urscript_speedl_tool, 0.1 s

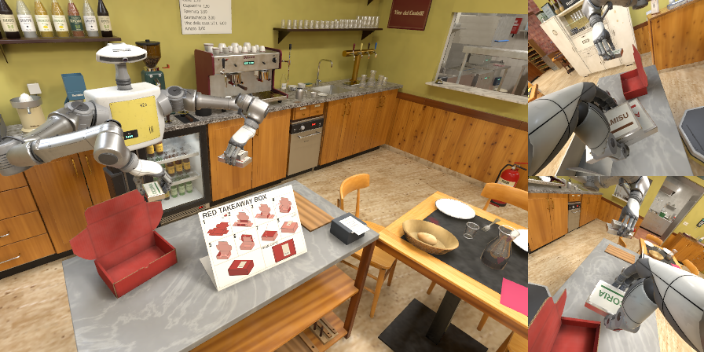R -376 570 910, -11 98 18, 86 0 52, 52, tips 13 17 134, 25 85 136, 7 85 135, -11 85 131. L -112 570 1183, -18 98 10, 49 0 87, 68, tips 12 -8 134, 25 -92 136, 7 -92 135, -11 -92 131. Base. Camera 1723, 1 49 87, 100 -3 0

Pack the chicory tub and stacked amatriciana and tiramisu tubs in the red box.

speedl(in_tool([-0.003, -0.004, 0.001, 0.00, 0.00, 0.00]), a=5) # right
rq_move(164) # right
set_thumb([0.000, 0.000, 0.000]) # right
set_index([0.000, 0.000, 0.000]) # right
set_middle([0.000, 0.000, 0.000]) # right
set_ring([0.000, 0.000, 0.000]) # right
speedl(in_tool([0.000, -0.005, 0.000, 0.00, 0.00, 0.00]), a=5) # left
rq_move(126) # left
set_thumb([0.000, 0.000, 0.000]) # left
set_index([0.000, 0.000, 0.000]) # left
set_middle([0.000, 0.000, 0.000]) # left
set_ring([0.000, 0.000, 0.000]) # left
set_base([-0.070, -0.295, 0.02])
